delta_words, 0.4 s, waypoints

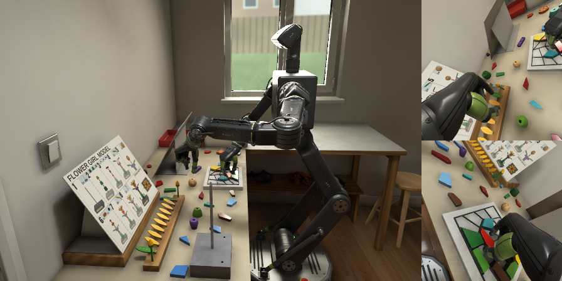R 78 627 1384, 0 100 0, -89 0 -45, 15, tips 16 25 125, 15 68 126, 7 42 70, -10 41 62, -22 39 56. L -94 478 1106, 0 100 0, 60 0 -80, 17, tips 15 -24 124, 15 -70 125, 7 -44 74, -9 -40 66, -21 -39 59. Base. Camera 1438, -1 31 95, 100 2 0

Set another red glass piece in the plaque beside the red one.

R up 2 open 1t500500500i500500500m500501503r500500503l500500503 Lt500500500i500500500m500500500r500500500l500500500 B500500500
